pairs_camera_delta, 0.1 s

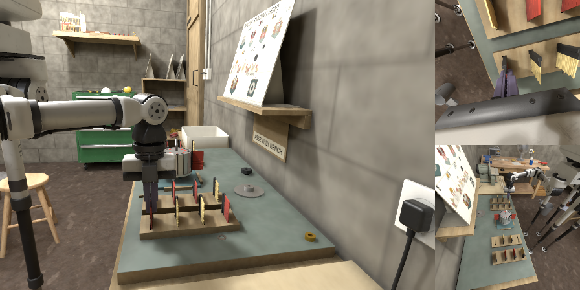R -153 142 606, -3 97 24, 97 -2 22, 2. Base. Camera 377, 3 -97 -24

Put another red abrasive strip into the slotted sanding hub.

position x=+0 y=-22 z=-3 rotation rx=+0.0 ry=+0.5 rz=+0.1 grip=-2 | base forward=+0 left=+0 turn_left=+0.0
